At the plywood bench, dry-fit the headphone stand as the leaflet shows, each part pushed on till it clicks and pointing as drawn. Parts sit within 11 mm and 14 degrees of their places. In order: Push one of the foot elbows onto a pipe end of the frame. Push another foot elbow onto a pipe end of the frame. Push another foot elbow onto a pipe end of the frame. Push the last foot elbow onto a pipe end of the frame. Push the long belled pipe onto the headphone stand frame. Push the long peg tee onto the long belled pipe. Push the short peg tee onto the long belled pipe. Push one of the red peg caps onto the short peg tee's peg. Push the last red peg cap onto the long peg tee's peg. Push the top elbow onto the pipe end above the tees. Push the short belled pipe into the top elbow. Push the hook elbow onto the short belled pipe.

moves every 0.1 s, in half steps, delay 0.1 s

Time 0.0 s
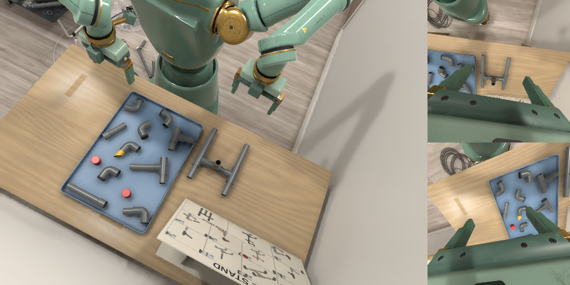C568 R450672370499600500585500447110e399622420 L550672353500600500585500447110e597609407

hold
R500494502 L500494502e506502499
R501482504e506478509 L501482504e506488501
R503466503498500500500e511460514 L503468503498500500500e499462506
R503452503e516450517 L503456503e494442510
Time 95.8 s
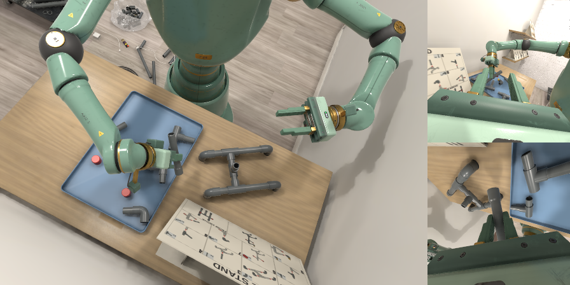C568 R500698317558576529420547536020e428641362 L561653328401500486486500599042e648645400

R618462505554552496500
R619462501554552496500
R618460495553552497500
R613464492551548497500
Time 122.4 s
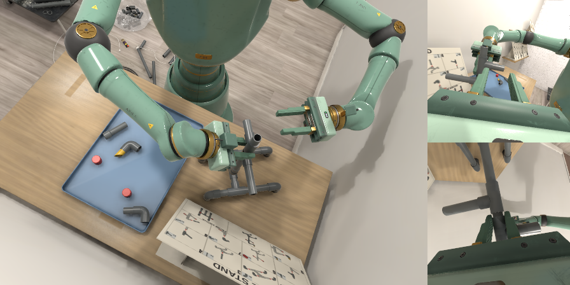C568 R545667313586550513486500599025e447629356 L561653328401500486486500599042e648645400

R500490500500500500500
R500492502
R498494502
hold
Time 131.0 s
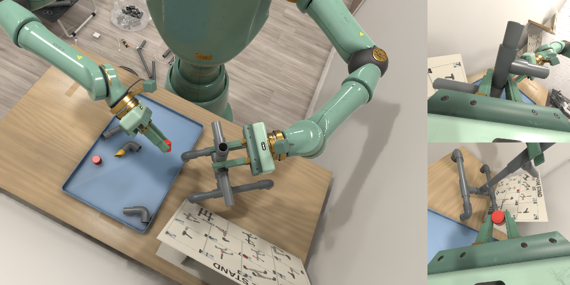C568 R493668315570548448505423436026e395634385 L517648301403520484481489598025e618635364

R574400549445474510500
R574402549447474509500
R570408542451476509500
R562420532457478509500
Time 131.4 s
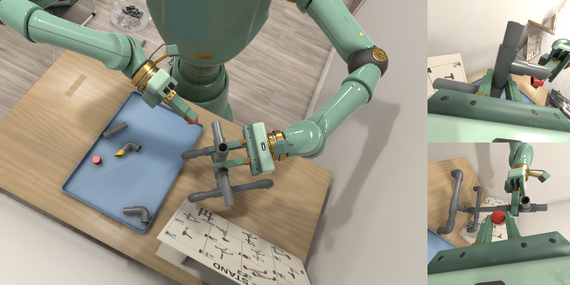C568 R510645325578532446523405477026e400630380 L516648301403520484481488598025e618635364

R546446506469484507500e529474473
R530470485482492502500e526482478
R516490478492496500500
R506498482
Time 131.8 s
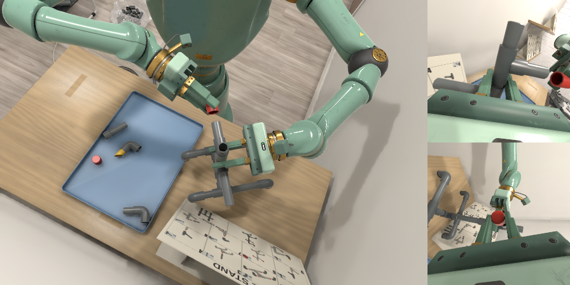C568 R518637325581526447527404494026e404626376 L517648301403520484481488597025e618636364

R500500490
hold
hold
R500498502
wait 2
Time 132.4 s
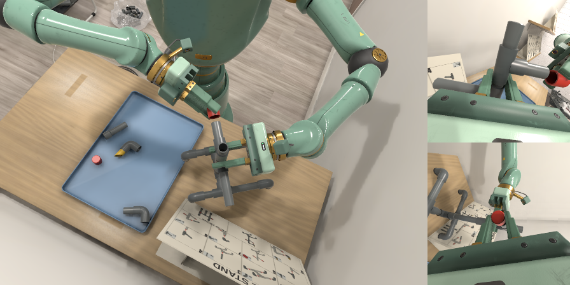C568 R518638322581526448527404494026e405626375 L517648301403520484481488597025e618636364

hold
R501498504
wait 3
R499496494498502500500
R497494488
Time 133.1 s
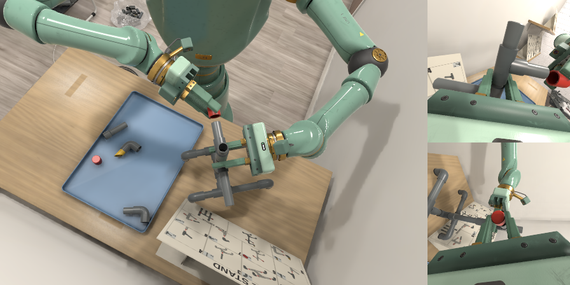C568 R518637323581526448527404494026e405626375 L517648301403520484481488597025e618636364

R499494488
R502498489
R502500489
R502500489
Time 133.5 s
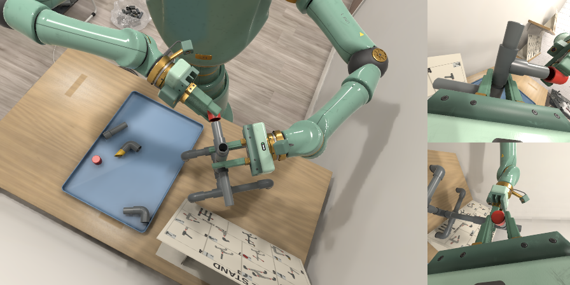C568 R518637320581525447527404495026e406625374 L516648301403520484481488597025e618636364

R502500489
R502500489
hold
hold
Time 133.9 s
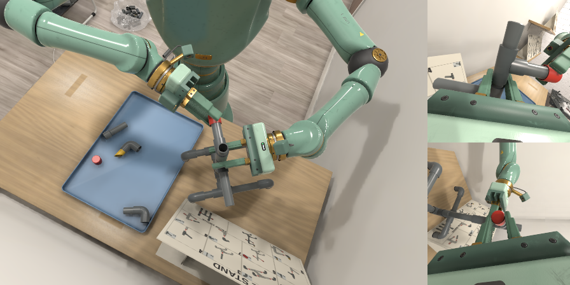C568 R519637317581525447527404495026e407625373 L516648300403520484481488597025e618636364

hold
hold
R500500500
hold
R498500500
R498500502
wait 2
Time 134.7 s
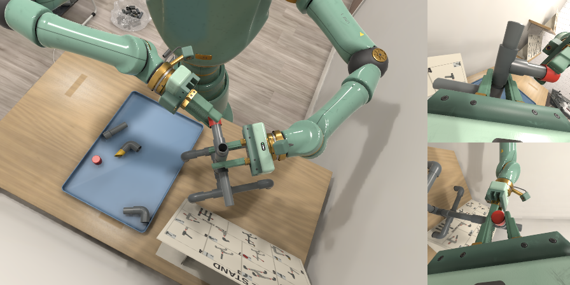C568 R519637317581525447527404495026e407625373 L516649301404520483481489598025e618635364

R499502496498500500500 L500496502
R500502492
R500502490
R501502487 L499496504
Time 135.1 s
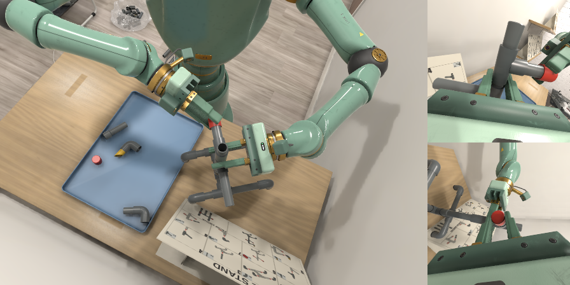C568 R519637315581525447527404496026e408625373 L516649300403520483481489597025e618636363

R503502487 L499496506498502498500
R505502487500502500500 L500496508
R505502487 L497496513498502498500
R505502485500504500500 L494494518
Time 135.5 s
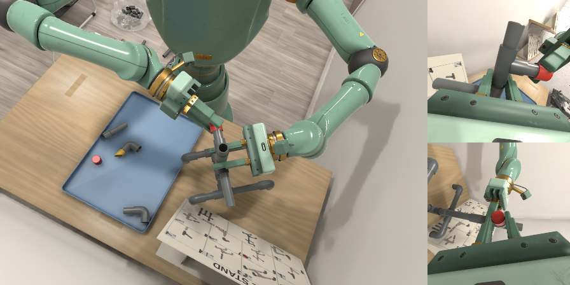C568 R520638313581525447527404496026e409625372 L517649300404521483480489597025e618636364

L493494516496504499500
R501502487
R497502495 L492494510500504500500
R494500501500502500500 L493494506502502502500
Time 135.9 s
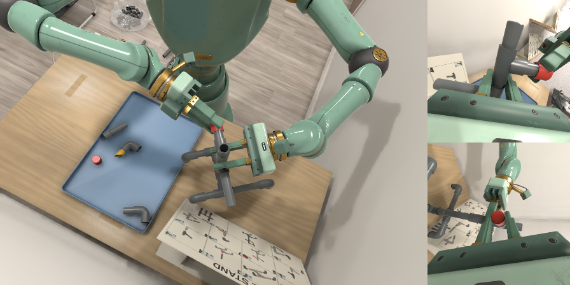C568 R519638313581525446527404496026e409625372 L517649300404521483481489598025e618635364

R495500505500500500500 L497494503502500502500
R497498507 L500494500
R499498506
R499500506
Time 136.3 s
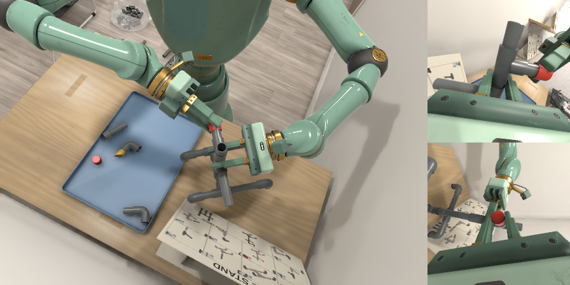C568 R519638314581525446527404496026e408625372 L516649301404521484481489598025e618635363

L504496499
hold
hold
R499500504 L502496500
R498500502500500500521 L500496502500500500500
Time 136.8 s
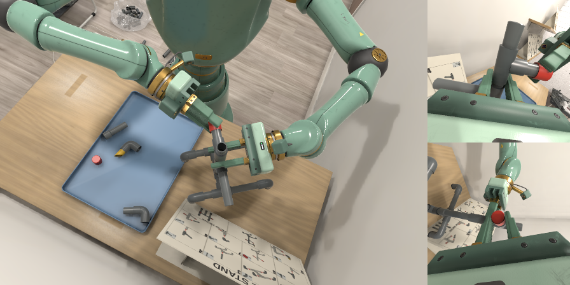C568 R519638314581524446527404496026e408626372 L516649301404521484481489598025e618635363

hold
R498498502
hold
R498498502
R491496508
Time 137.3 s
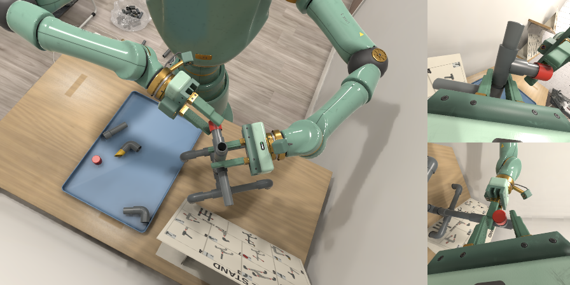C568 R518638314581525446527404496047e408626373 L516648301404521484481489598025e618635363

R481492514
R465486526 L498498502
R454486532500502500504e456478542
R451494529504504499500e460488541 L504498507500502498500
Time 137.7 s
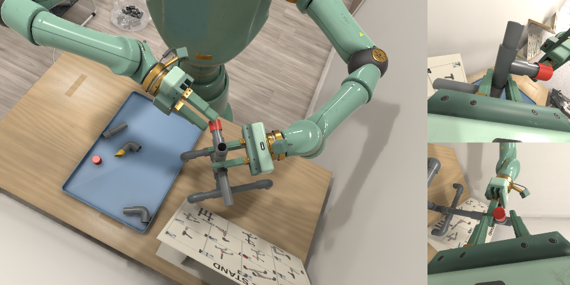C568 R514637317581525446527404496047e404625376 L516649301404521484481489598025e618635363

R451508519511510496500e467510536 L512498516500504498500
R442538504522522489500e467536536 L528500533500510500500
R425562496533534485500 L544500550500514500500
R411578495543540481500 L555500564500518500500
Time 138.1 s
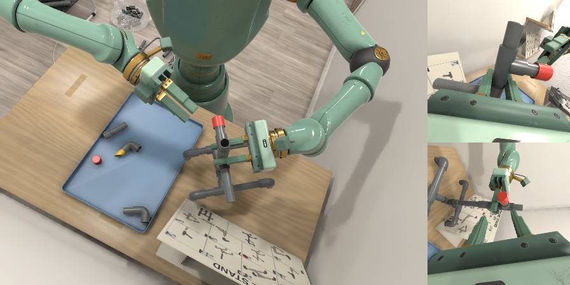C568 R501641320575527439520404482051e394630387 L520649305403521488486490598025e623636367

R405586496547544480500 L561500573498522500500
R403590496547546480500 L563500572498524500500
R403592498547548480500 L559502567498522500500
R406592500547548480500 L546502551498516500500
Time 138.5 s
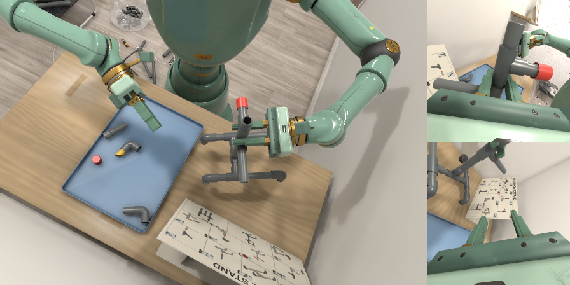C568 R480660319558539429493415448051e387638399 L533649319402520502500491600025e633637376

R404594502549548479500e482508541 L530500536500512500500
R405592506547548480500e487504536 L514498519
R408592508547546482500e488502531
R408594512547546482500
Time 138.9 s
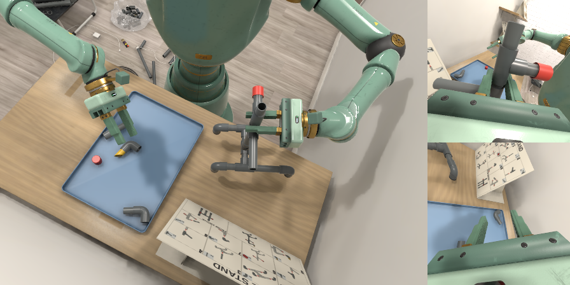C568 R460680320540557428459441431051e383640408 L538650326402520509507491599025e636637379

R411594515547546480500
R414594517547546480500
R416592516547546480500
R420588519545544482500
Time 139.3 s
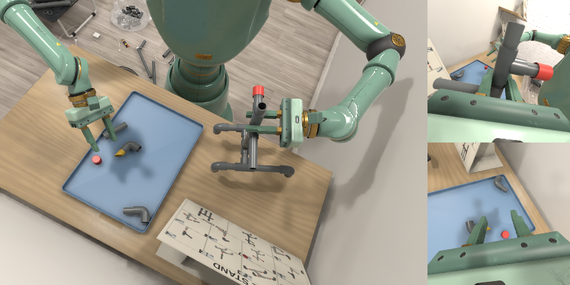C568 R443698323529573438432470433051e382641411 L538650326402520509507491599025e636637379

R430578519539540483500
R452554514528528488500
R471530508517516494500
R489512504508508498500
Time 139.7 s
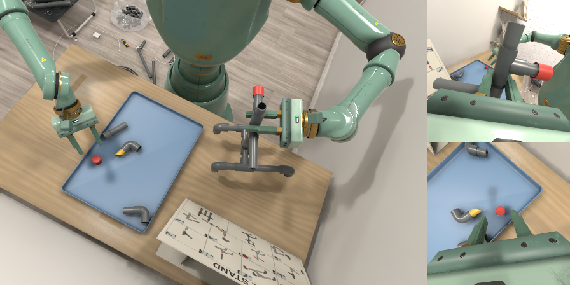C568 R429715326524585453413497451051e383643411 L538650326402520509507491599025e636637379

R497504503
hold
hold
hold
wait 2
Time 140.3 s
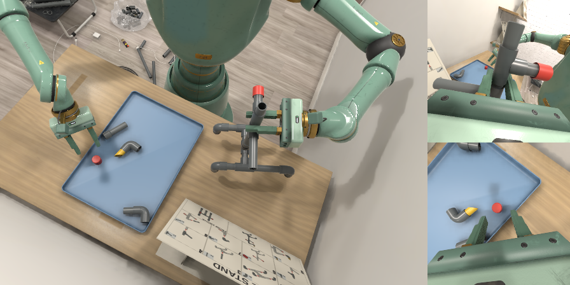C568 R427717327523586455411499454051e383643411 L538650326402520509507491599025e636637379

R502496500
hold
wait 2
R504508499
R507520494500498500500
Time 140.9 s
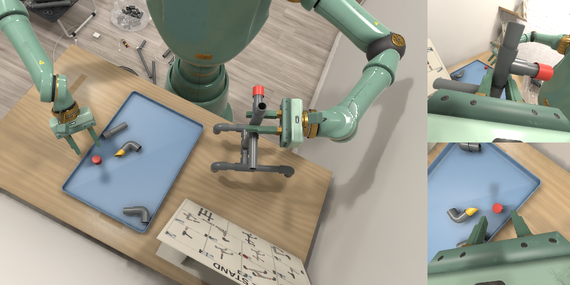C568 R427716326523586455411499454051e383643411 L538650326402520509507491599025e636637379

R510536488
R513546483e516520468
R514546481500500502500
R510538481
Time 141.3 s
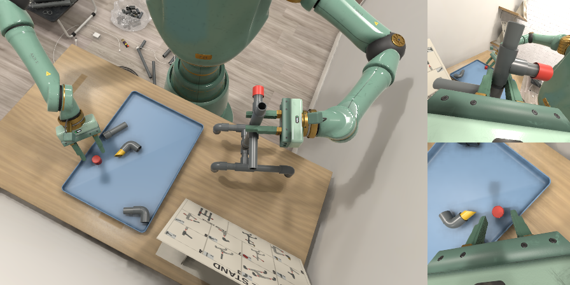C568 R430726322523587456412499453051e386648405 L538650326402520509507491599025e636637379

R506526489500500500500
R503510495
R502502498
R500500500
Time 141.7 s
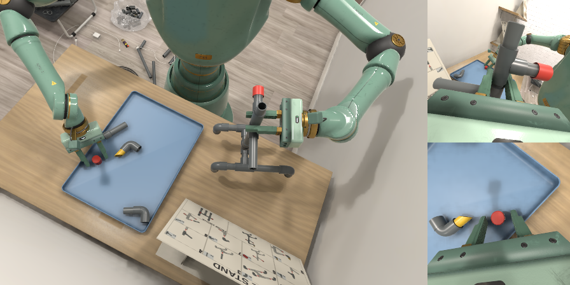C568 R431730321523587456412499453051e388650402 L538650326402520509507491599025e636637379

hold
R500498502500500500460
R500498502500500500460
R500498502500500500461
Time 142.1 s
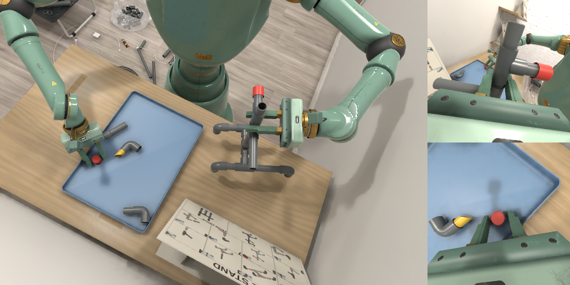C568 R431730321523587456412499453027e388650402 L538650326402520509507491599025e636637379

hold
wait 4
R498486500 L494490511498508500500
R500472500 L487482525498516500500e492490490
R500448500 L475472544497528503500e481484478
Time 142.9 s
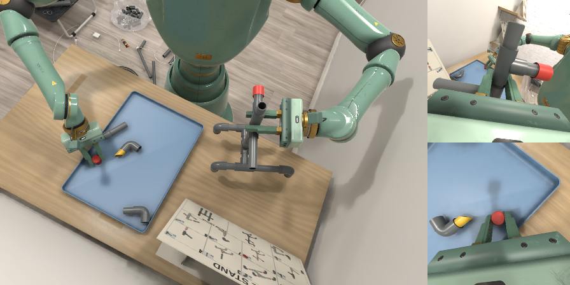C568 R431728321523587456412499453026e387649403 L538649327403520512511492599025e635637378

R505432503502500498500 L466466559495540505500
R516426507506500490500 L461468564495548505500
R533426511513500477500 L460474562495550503500
R559418518522502460500 L459482558493552504500
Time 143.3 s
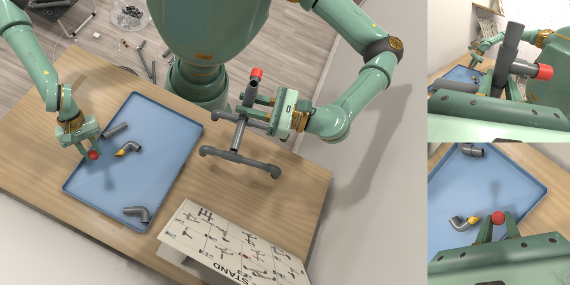C568 R432716321525587457412502453026e385644405 L532643337408518535535496594025e630635372

R581410525529504445500 L461492556493552506500
R592404527534502438500 L464502551493550506500
R596394526537502433500 L463512547495550505500
R595392524536502431500 L464520541495550505500
